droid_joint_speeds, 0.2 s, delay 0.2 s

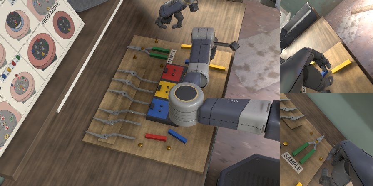R joints 60 72 -72 87 66 -69 5, 570 -304 96, -1 0 -100, 96 27 -1, 9, tips 17 29 107, 18 64 108, 7 43 74, -10 40 66, -21 39 60. L joints -3 87 -94 79 94 -48 -9, 385 -201 71, 0 0 -100, 0 100 0, 19, tips 15 -30 124, 24 -65 125, 6 -64 125, -10 -41 66, -22 -39 60. Torso joints 497. Base. Camera 267 815 1094, 24 -59 -77, -95 -32 -5

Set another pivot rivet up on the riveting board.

[-0.22, -0.15, -0.07, -0.44, -0.07, 0.30, -0.19, 0.91, 0.000, 0.000, 0.000, 0.000, 0.000, 0.000, 0.000, 0.000, 0.000, 0.000, 0.000, 0.000, 0.000, 0.000, 0.000, 0.53, -0.08, 0.12, -0.05, 0.30, -0.23, -0.69, 0.92, 0.004, -0.012, -0.004, -0.003, 0.013, 0.001, 0.000, 0.006, 0.001, 0.000, 0.000, 0.000, 0.002, -0.003, -0.005, -0.005, 0.000, 0.000, 0.00]
